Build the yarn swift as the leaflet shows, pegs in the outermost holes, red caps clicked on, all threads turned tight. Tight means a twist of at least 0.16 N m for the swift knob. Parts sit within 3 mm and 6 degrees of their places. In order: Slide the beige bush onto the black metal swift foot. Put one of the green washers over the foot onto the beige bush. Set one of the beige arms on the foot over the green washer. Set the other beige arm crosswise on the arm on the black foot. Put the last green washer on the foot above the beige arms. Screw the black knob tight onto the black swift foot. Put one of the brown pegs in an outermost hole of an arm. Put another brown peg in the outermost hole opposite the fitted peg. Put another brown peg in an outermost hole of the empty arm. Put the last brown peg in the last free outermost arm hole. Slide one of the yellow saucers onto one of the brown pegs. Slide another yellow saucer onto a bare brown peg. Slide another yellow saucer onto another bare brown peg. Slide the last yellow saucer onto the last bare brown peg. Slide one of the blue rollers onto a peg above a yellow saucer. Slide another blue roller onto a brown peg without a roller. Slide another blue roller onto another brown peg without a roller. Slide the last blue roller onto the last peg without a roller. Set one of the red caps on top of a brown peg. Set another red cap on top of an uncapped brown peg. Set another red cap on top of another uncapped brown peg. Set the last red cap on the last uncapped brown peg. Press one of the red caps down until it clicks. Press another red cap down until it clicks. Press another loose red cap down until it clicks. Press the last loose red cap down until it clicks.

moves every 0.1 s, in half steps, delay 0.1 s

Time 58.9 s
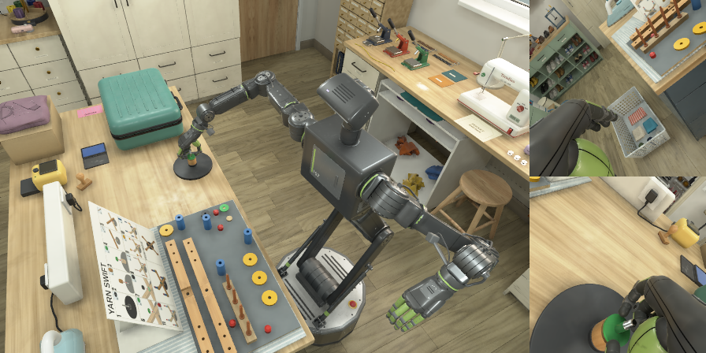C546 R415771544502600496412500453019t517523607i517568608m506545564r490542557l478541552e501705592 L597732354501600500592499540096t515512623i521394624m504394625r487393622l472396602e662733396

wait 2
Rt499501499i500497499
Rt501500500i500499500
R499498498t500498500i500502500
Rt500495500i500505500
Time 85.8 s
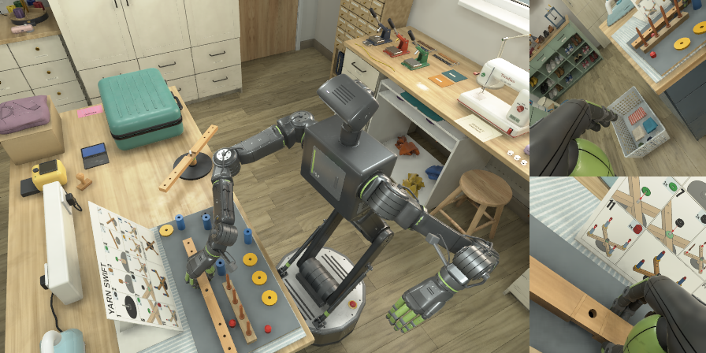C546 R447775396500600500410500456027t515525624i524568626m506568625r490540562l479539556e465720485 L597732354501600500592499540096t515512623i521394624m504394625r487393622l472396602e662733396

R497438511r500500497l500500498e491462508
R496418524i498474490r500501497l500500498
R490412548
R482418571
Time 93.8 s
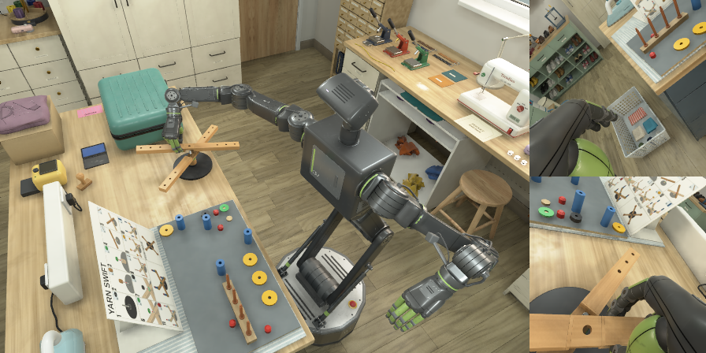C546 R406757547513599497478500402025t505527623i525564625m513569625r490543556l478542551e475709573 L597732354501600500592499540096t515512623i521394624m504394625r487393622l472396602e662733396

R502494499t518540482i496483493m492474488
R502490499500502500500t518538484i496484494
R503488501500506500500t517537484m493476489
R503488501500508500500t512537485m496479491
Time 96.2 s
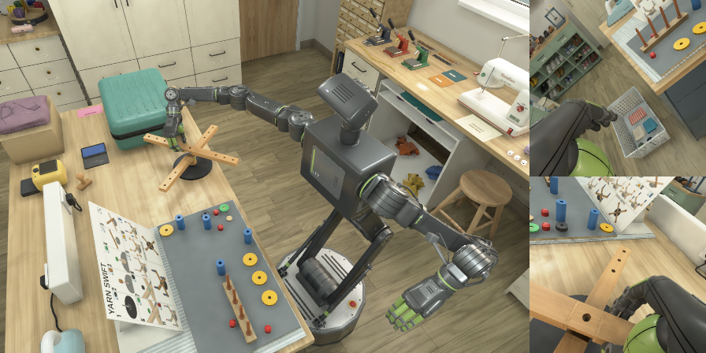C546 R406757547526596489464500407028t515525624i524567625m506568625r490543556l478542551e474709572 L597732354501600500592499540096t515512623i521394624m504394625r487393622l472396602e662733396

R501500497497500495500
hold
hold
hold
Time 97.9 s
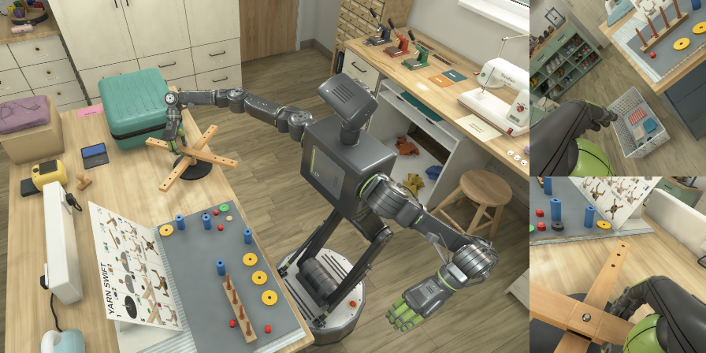C546 R406762547530595486460499408028t515524625i524567625m506568625r490543556l478542551e472711569 L597732354501600500592499540096t515512623i521394624m504394625r487393622l472396602e662733396

R502508499
R502508499
R502508499
R502508499
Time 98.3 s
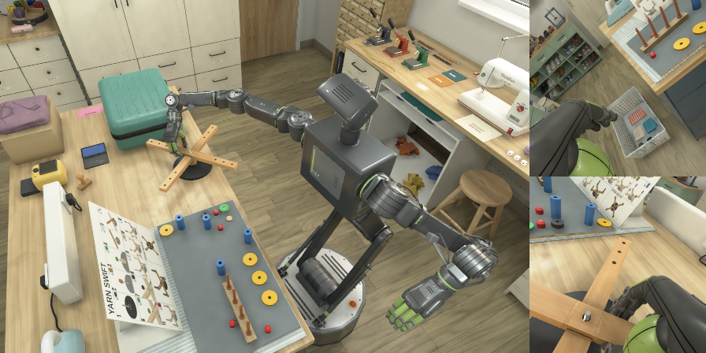C546 R406764547530594486460499408028t515524625i524567625m506568625r490543556l478542551e472712569 L597732354501600500592499540096t515512623i521394624m504394625r487393622l472396602e662733396

R502506499
R502502499
hold
hold
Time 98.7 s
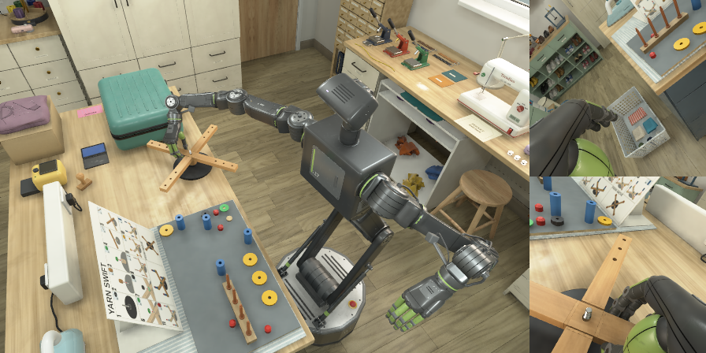C546 R406766547530594486460499408028t515524625i524567625m506568625r490543556l478542551e471712568 L597732354501600500592499540096t515512623i521394624m504394625r487393622l472396602e662733396

hold
hold
R502498499
hold
hold
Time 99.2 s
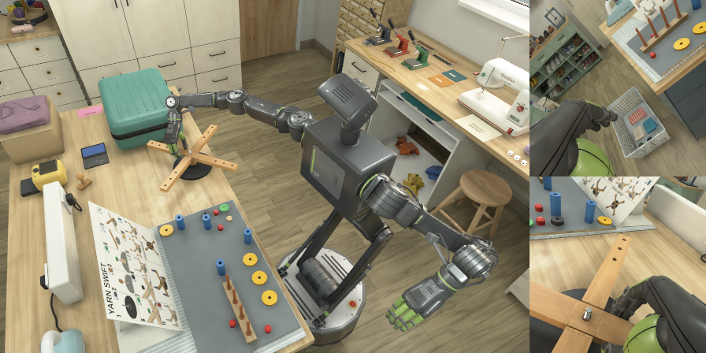C546 R406766547530594486460499408028t515524625i524567625m506568625r490543556l478542551e471712568 L597732354501600500592499540096t515512623i521394624m504394625r487393622l472396602e662733396

Rt502518495i499491498m500492497
R502500499t499500500i500499500m500499500
Rt500498500i500502500m500502500
Rt500496500i500504500m500504500
Rt500491499i500511500m500510500r500499502l500499501
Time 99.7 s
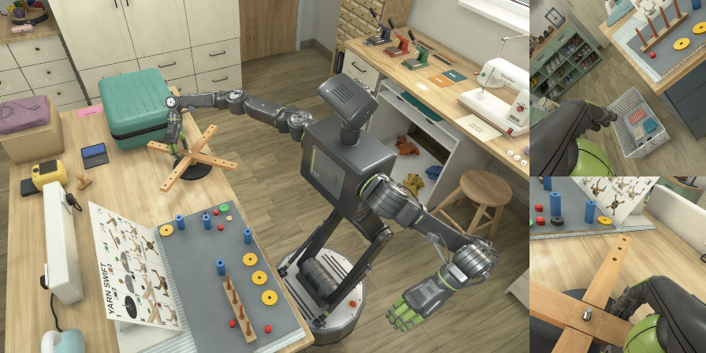C546 R406766547530594486460499408032t515522625i524568626m506569625r490543556l478542551e471712568 L597732354501600500592499540096t515512623i521394624m504394625r487393622l472396602e662733396

Rt500491499i500511500m500511500r500498504l501497503
Rt500495500i500506500m500506500r500499503l501498505
Rt500499500m500501500r500499506l500499503
Rt500501500l500500502
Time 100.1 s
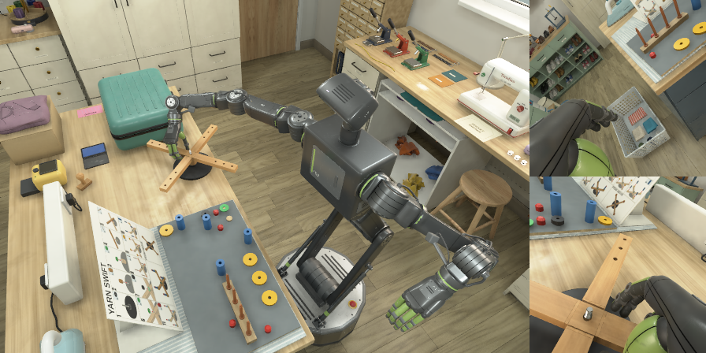C546 R406766547530594486460499408051t515513624i524579626m506580625r490541560l479539554e471712568 L597732354501600500592499540096t515512623i521394624m504394625r487393622l472396602e662733396

Rt500502500r500499505l500500502
R502492499r500500502
R502482499r500500502l501500502
R500468500l501500502
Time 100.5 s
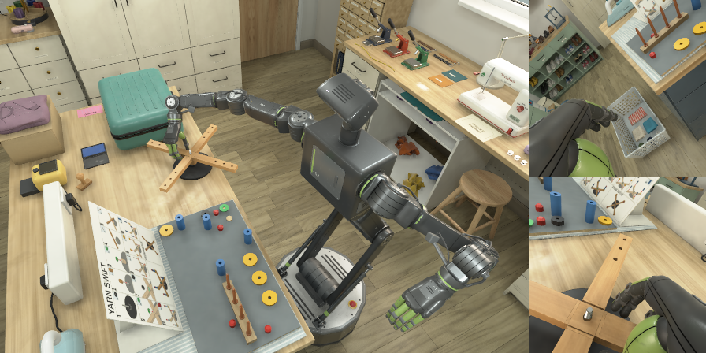C546 R406765547530594486460500408048t515515624i524579626m506579625r490540565l478539557e472712569 L597732354501600500592499540096t515512623i521394624m504394625r487393622l472396602e662733396

R500452500
R502444499l500500502
R502444499l500500501
R501458497
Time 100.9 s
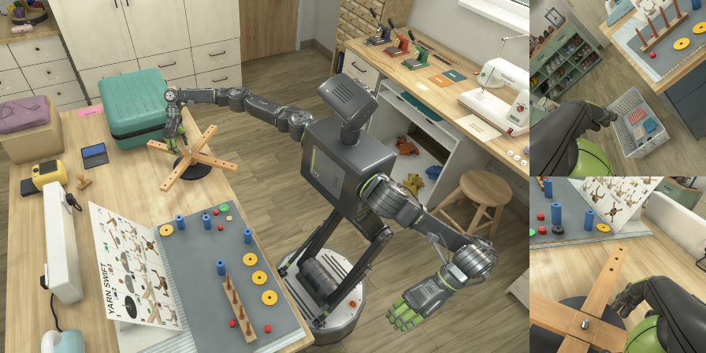C546 R406757547530594486460499408048t515515624i524579626m506579625r490540566l479539559e472709570 L597732354501600500592499540096t515512623i521394624m504394625r487393622l472396602e662733396

R501480497
hold
hold
hold
hold
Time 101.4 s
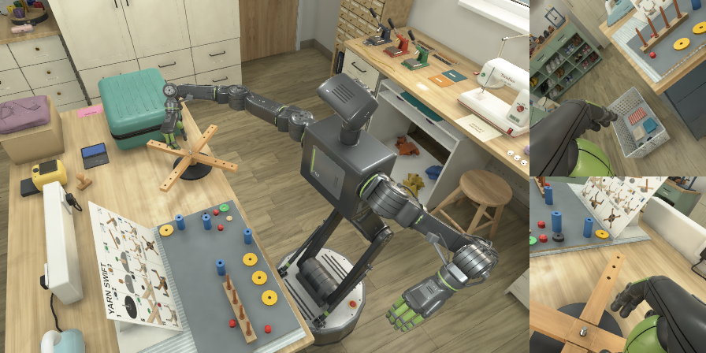C546 R406751547530594486460500408048t515515624i524579626m506579625r490540566l478539560e472708570 L597732354501600500592499540096t515512623i521394624m504394625r487393622l472396602e662733396

Rt500499500i499501500m500499500
Rt500493501i498508501m499491497
Rt500484501i495518501m499474480
Rt500477499i494523498m500468461
Rt500480498i493517497m501478457
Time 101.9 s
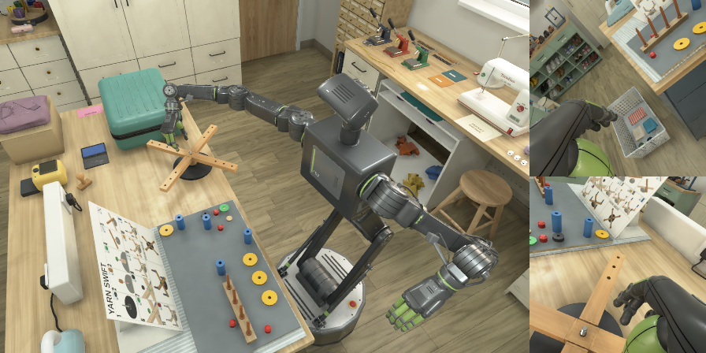C546 R406751547530594486460500408056t515504625i520593627m505558612r490540566l478539560e472708570 L597732354501600500592499540096t515512623i521394624m504394625r487393622l472396602e662733396

Ri496509497m501492472
hold
Rm500500496
Rm500500498
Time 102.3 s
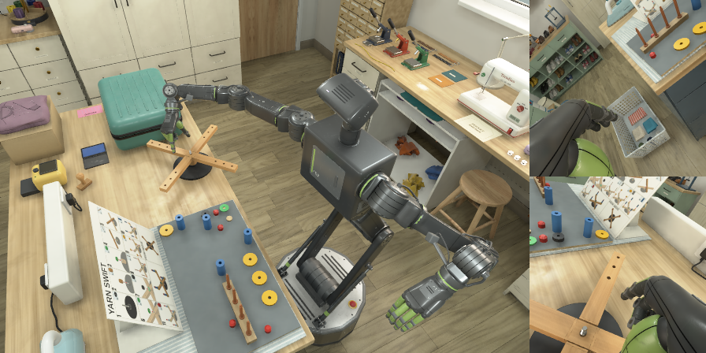C546 R406751547530594486460500408072t515488623i515606623m506544574r490540566l478539560e472708570 L597732354501600500592499540096t515512623i521394624m504394625r487393622l472396602e662733396

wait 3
R511500484501492502500t501510501i500484500
R523500468502484503500t501511501i500481497
R534502452503476505500t500513500i500484492
R543502439502472508500t500510496i501488484
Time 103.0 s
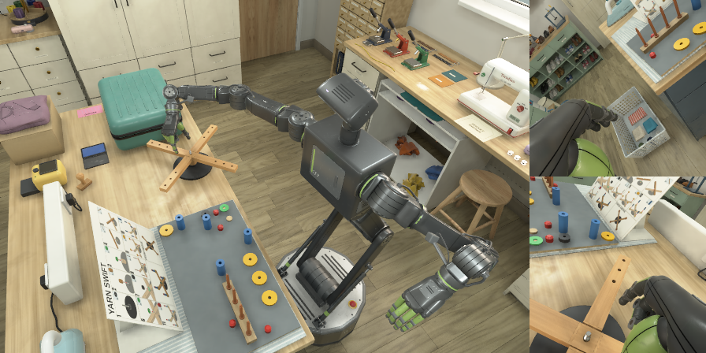C546 R409752544529595489466500406056t516496624i515591623m506544574r490540566l478539560e474708572 L597732354501600500592499540096t515512623i521394624m504394625r487393622l472396602e662733396

R548504433501468509500t500511490i500496493
R550506432501466509500t500512484i500496493
R549510431500466507500t501512494i500495498m500500499r500500499
R547512432500466507500t499498501i500498496m500499500r501500500
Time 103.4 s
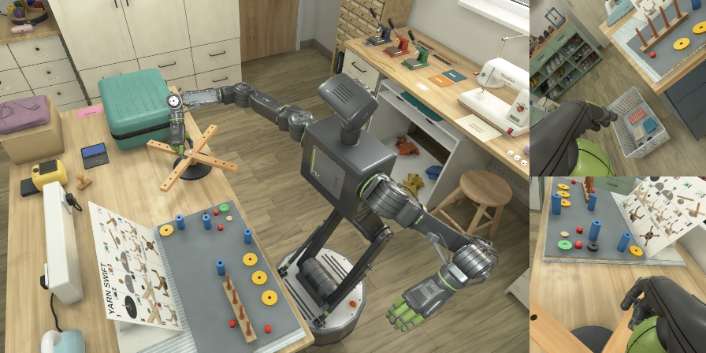C546 R419753530525597497489500401036t516511615i516580611m506544574r490540566l478539560e478708576 L597732354501600500592499540096t515512623i521394624m504394625r487393622l472396602e662733396

R547516432498466508500t500500496m500499500r501500500
R550516432498466508500t499504497i500497500m500500499r500500499l501500499e496498498
R550516432498466508500t500502494i500501500m500501500r499500500l501500500e492496495
R549516431498466508500
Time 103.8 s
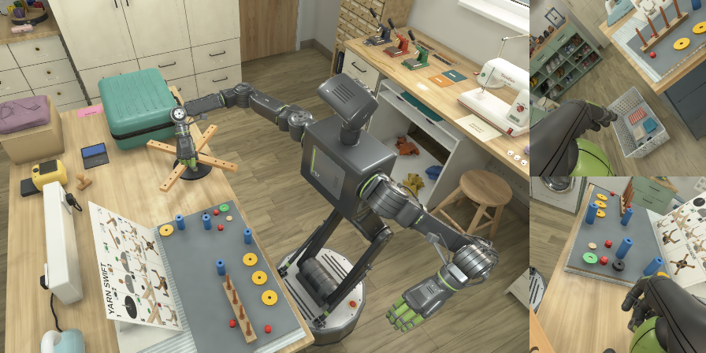C546 R431757514518598503518500402028t516517610i516576608m506543574r490540566l479539559e477708575 L597732354501600500592499540096t515512623i521394624m504394625r487393622l472396602e662733396

R549518431498466508500m500500501
R550518432495466508500
R550518432495466508500
R548518433495468508500
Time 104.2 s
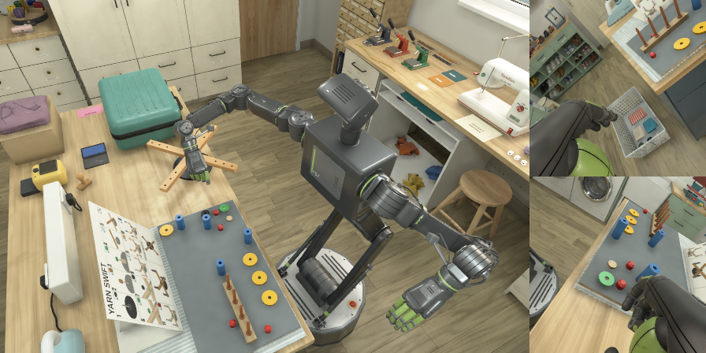C546 R440761501511599505540500408031t516516607i516579608m506544574r490540566l479539559e474709572 L597732354501600500592499540096t515512623i521394624m504394625r487393622l472396602e662733396

R549518435495468508500
R549518435492466507500e474504464
R544520438492468507500
R540520446494472506500
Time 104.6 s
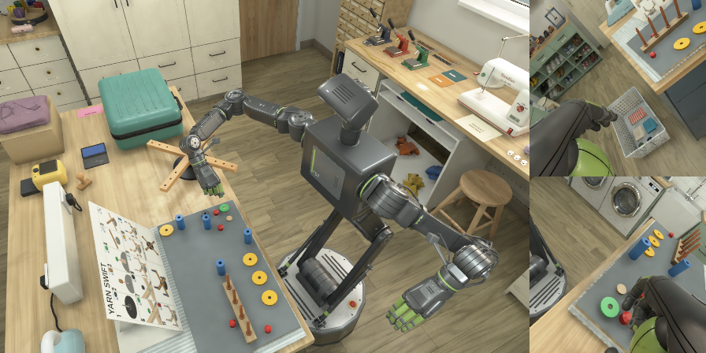C546 R451765486504600503562500422031t516515607i516579608m506544575r490540566l479539559e469711565 L597732354501600500592499540096t515512623i521394624m504394625r487393622l472396602e662734396

R532524460495478503500
R521524473497486502500
R510514489498494501500
hold
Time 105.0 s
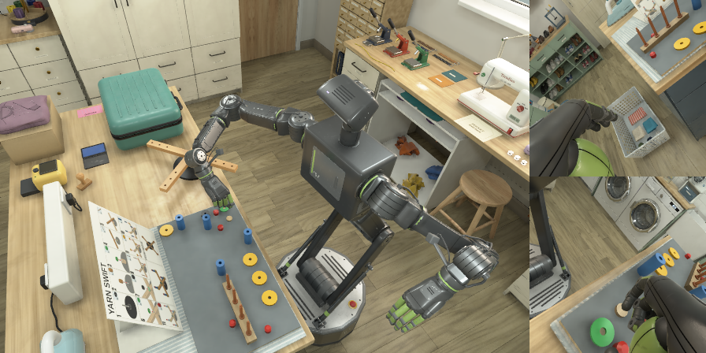C546 R458771476500600500575500433031t516515607i516579608m506544575r490540566l479539559e465713558 L597732354501600500592499540096t515512623i521394624m504394625r487393622l472396602e662734396

hold
hold
R500500500
hold
R499504503500502500500
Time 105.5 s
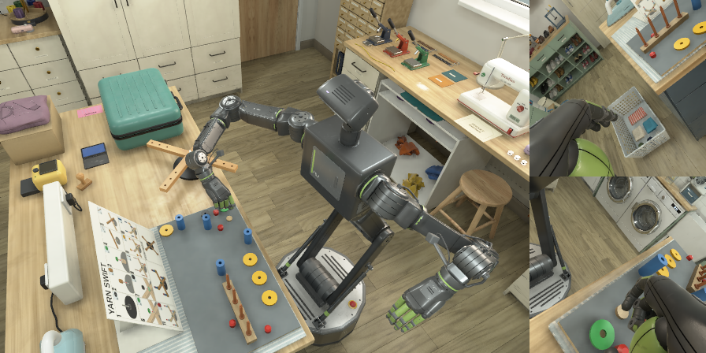C546 R458771476500600500575500434031t516515607i516579608m506544575r490540566l479539559e465714558 L597732354501600500592499540096t515512623i521394624m504394625r487393622l472396602e662734396

R500514504500506500500
R501524506500508500500
R501528506500508500500
R500526504500506500500
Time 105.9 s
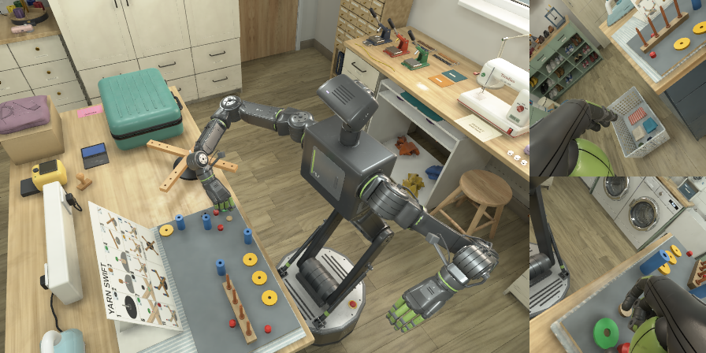C546 R458774477500600500572500431031t516515607i516579608m506544575r490540566l479539559e465715559 L597732354501600500592499540096t515512623i521394624m504394625r487393622l472396602e662734396

R499520503
R498512501
R500504500
hold
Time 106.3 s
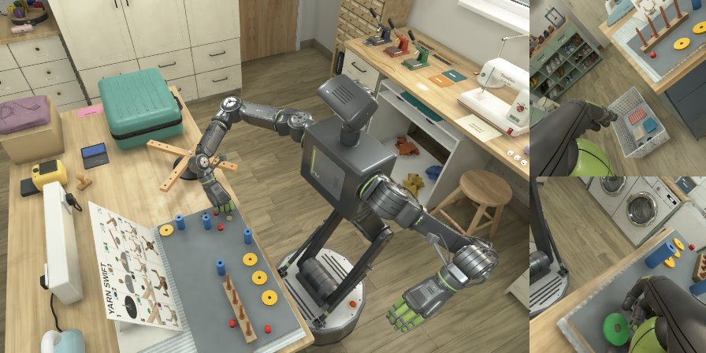C546 R458779477500600500571500429031t516515607i516579608m506544575r490540566l479539559e466716559 L597732354501600500592499540096t515512623i521394624m504394625r487393622l472396602e662734396

hold
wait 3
R498500504
hold
hold
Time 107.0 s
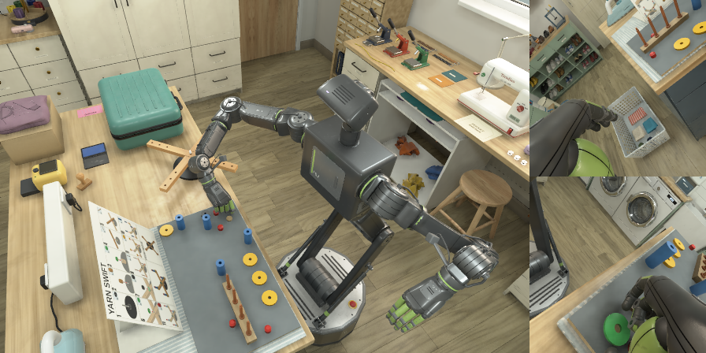C546 R458779477500600500571500429031t516515607i516579608m506544575r490540566l479539559e466716560 L597732354501600500592499540096t515512623i521394624m504394625r487393622l472396602e662734396

R500498500
hold
Rt501504499i501494500
Rt501511499i501488500
R502498499i501488500
Rt501510500i501490500
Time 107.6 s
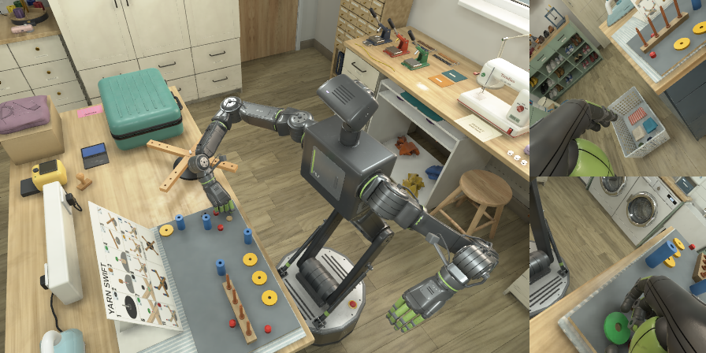C546 R458779477500600500571500429024t517520607i517573608m506544575r490540566l479539559e466716560 L597732354501600500592499540096t515512623i521394624m504394625r487393622l472396602e662734396

R501498502t500502500i500499499
Rt500498499i501497498m500500498r500500499l500500499
Rt500499498i501496497m500500497r500500497l500500497
Rt500501498i501494498m500500497
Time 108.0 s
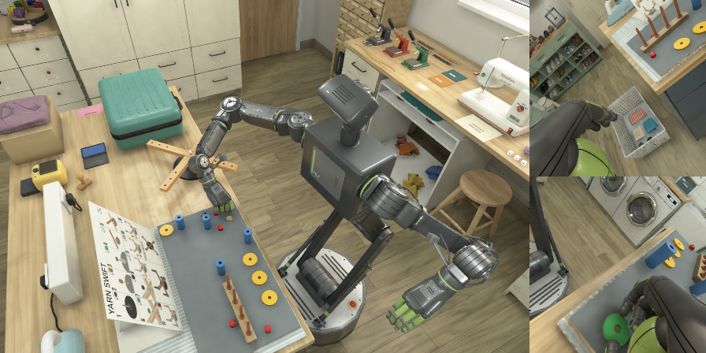C546 R458779477500600500571500429018t517523607i517569608m506544574r490540566l479539559e466716560 L597732354501600500592499540096t515512623i521394624m504394625r487393622l472396602e662734396

Rt500504498i500496499m500500497r500500497l501500497
Rt500504499m500500497r500500497
R500496500i501495499m500500497l501501498
R498484501500502500500m500500497r500500497l500501498
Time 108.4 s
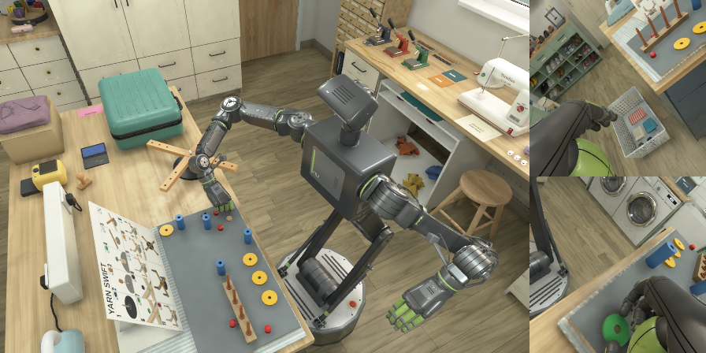C546 R458779477500600500571500429018t517523607i517568608m506544570r490540562l479539556e466716560 L597732354501600500592499540096t515512623i521394624m504394625r487393622l472396602e662734396

R496470505500506500500m500500497r500501497l500501498
R488458519500514500500
R480456533500524500500t499502498m500501498l500501498
R476464542500532500500
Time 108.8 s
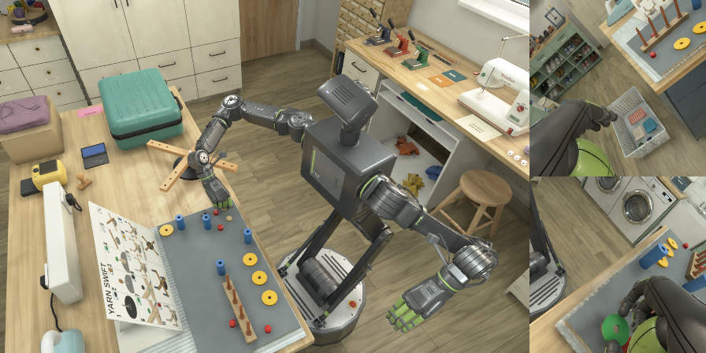C546 R456772480500600500565500424018t517523607i517568608m506544566r490541559l479540553e469713565 L597732354501600500592499540096t515512623i521394624m504394625r487393622l472396602e662734396

R471474545500536500500r500501499
R470480546500536500500
R470482546500536500500
R470482546500536500500
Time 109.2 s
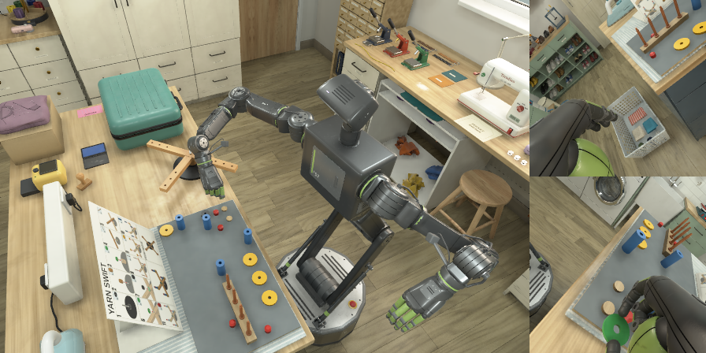C546 R450767490500600500542500409019t517523607i517568609m506545565r490542558l478541552e476710575 L597732354501600500592499540096t515512623i521394624m504394625r487393622l472396602e662734396

R470482546501536502500
R471482545501538502500
R471482545500538500500
R470482546500536500500
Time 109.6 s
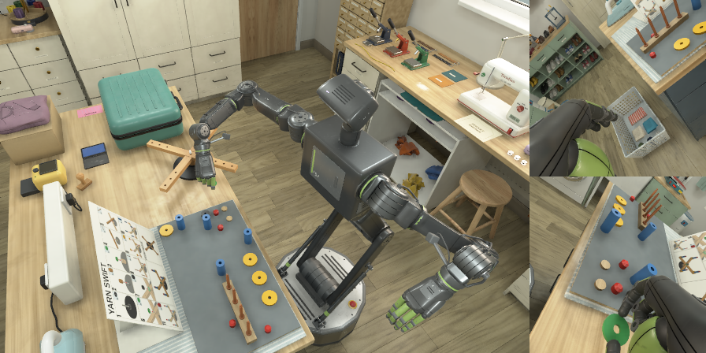C546 R444763499500600500518500402019t517523607i517568609m506545565r490542558l478541552e483709580 L597732354501600500592499540096t515512623i521394624m504394625r487393622l472396602e662734396

R470482546500536500500
R470482546501538502500
R470484546503538501500
R471486545502536499500
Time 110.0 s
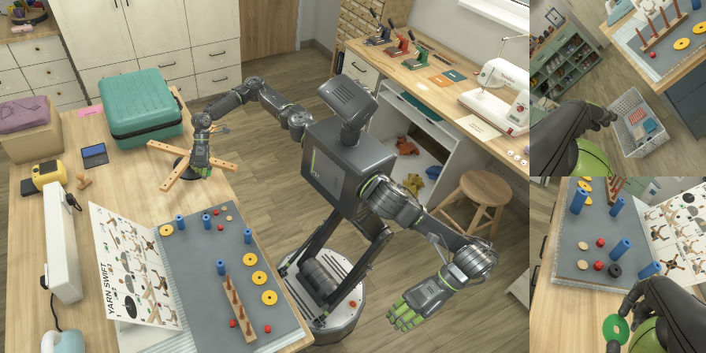C546 R437759510500600500486500401019t517523607i517568609m506545565r490542558l478541552e491706587 L597732354501600500592499540096t515512623i521394624m504394625r487393622l472396602e662734396

R470486544500536500500
R469486545501536502500
R470488546501538502500
R471488545500538500500
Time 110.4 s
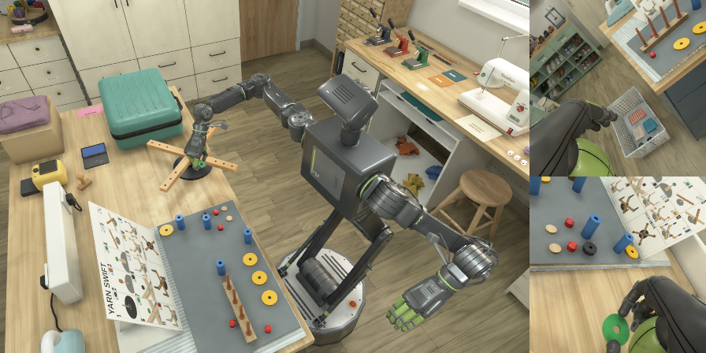C546 R431757519500600500463500407019t517523607i517568609m506545565r490542558l478541552e496705590 L597732354501600500592499540096t515512623i521394624m504394625r487393622l472396602e662734396

R471486545500536500500
R470486546501536502500
R470488544501538502500
R469488545500538500500e510502505
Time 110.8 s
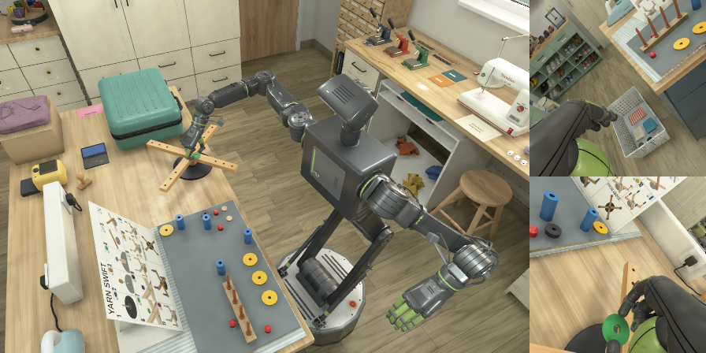C546 R424754531500600500435500424019t517523607i517568609m506545565r490542558l478541552e501703592 L597732354501600500592499540096t515512623i521394624m504394625r487393622l472396602e662734396

R470488544502536499500e505506504
R472492543502534499500
R473496537501532502500
R480508529501524502500
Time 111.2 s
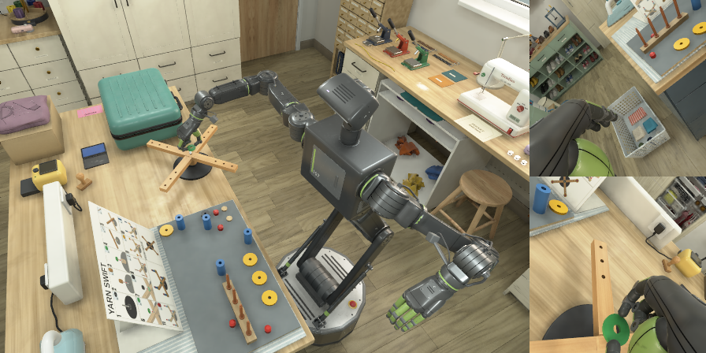C546 R418752539500600500419500441019t517523607i517568609m506545565r490542558l478541552e502704593 L597732354501600500592499540096t515512623i521394624m504394625r487393622l472396602e662733396

R486512520501516502500
R493510511
R497502502500502500500
hold
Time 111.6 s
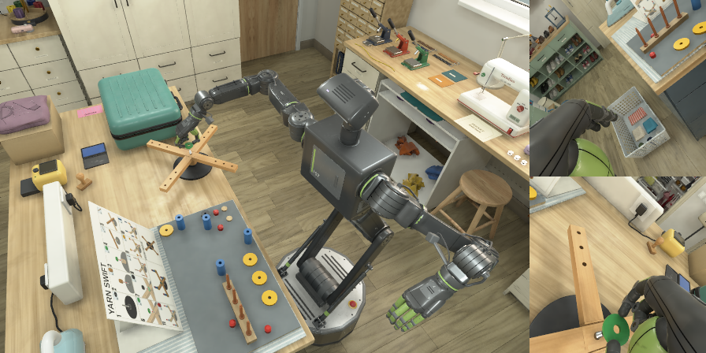C546 R415754544500600500412500453019t517523607i517568609m506545565r490542558l478541552e502704593 L597732354501600500592499540096t515512623i521394624m504394625r487393622l472396602e662733396

hold
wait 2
R500500496
hold
hold
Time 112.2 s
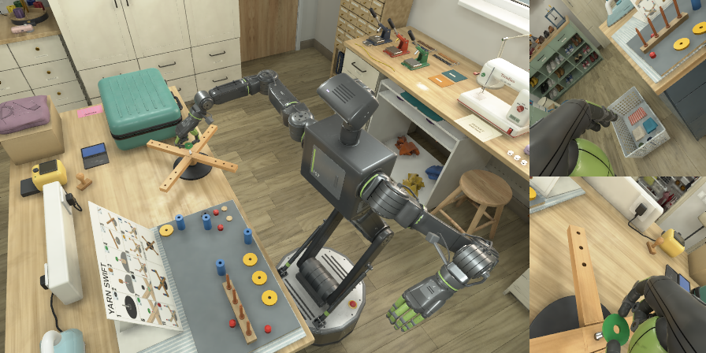C546 R415754544500600500412500453019t517523607i517568609m506545565r490542558l478541552e502704593 L597732354501600500592499540096t515512623i521394624m504394625r487393622l472396602e662733396

hold
R499512498t500502499i501494497m500500499r500501500
R500526500497502499500
R500528500496502500500
R500522500
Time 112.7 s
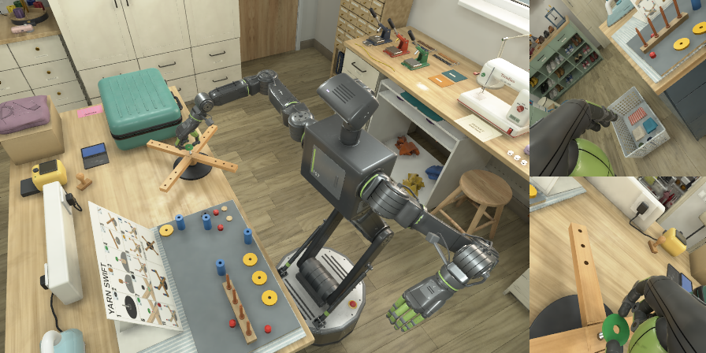C546 R415757544500600499412499453019t517523607i518568608m506545564r490542558l478541552e502704593 L597732354501600500592499540096t515512623i521394624m504394625r487393622l472396602e662733396

hold
R502502499
hold
hold
